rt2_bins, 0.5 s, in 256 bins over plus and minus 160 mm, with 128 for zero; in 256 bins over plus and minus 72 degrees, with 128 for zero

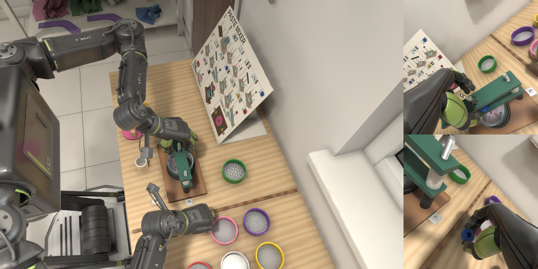R 429 -207 40, 0 1 -100, 98 19 1, 22, tips 15 29 124, 24 65 125, 6 66 125, -10 43 56, -22 42 51. L 424 -8 144, 2 -1 -100, -100 -1 -2, 45, tips 15 -16 124, 23 -77 126, 7 -77 126, -10 -41 64, -22 -40 57. Base. Camera 366 -435 916, 15 51 -85, 97 -26 2

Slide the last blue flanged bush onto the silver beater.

0 127 146 210 127 128 152 237 128 128 128 128 128 128 128 128 128 128 128 128 128 128 128 127 130 163 128 128 128 135 128 128 128 128 128 128 128 128 128 128 129 129 128 129 130 128 128 128
